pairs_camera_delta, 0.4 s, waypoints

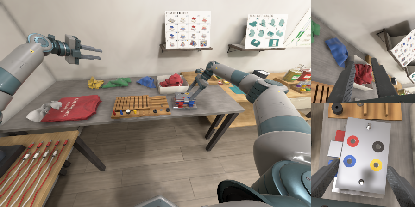R 281 -72 857, -43 67 60, 2 -66 75, 100. L -355 -309 650, 52 -24 82, 44 -75 -50, 34. Base. Head -18 41. Camera 611, 0 -75 -66

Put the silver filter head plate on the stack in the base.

R: position x=+0 y=+0 z=-1 rotation rx=-0.1 ry=+0.0 rz=+0.0 grip=+14 | L: position x=+0 y=+0 z=+0 | base forward=+0 left=+0 turn_left=+0.0
